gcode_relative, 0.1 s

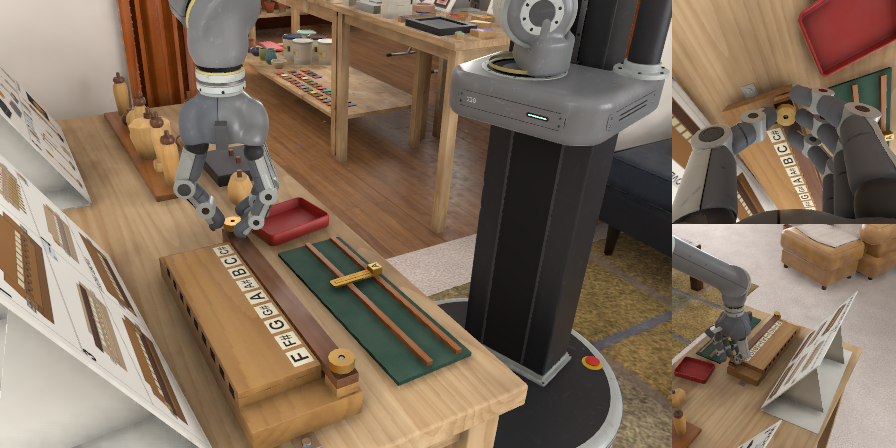R 653 -103 81, 0 -1 -100, -78 63 0, 21, tips 0 -21 175, 30 15 176, 0 24 178, -30 15 176. Camera 1087 528 476, -63 -62 -48, -71 71 1

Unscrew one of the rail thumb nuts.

G91 G1 X0.0 Y-0.2 Z1.2 A0.1 B0.0 C10.3 S5.9
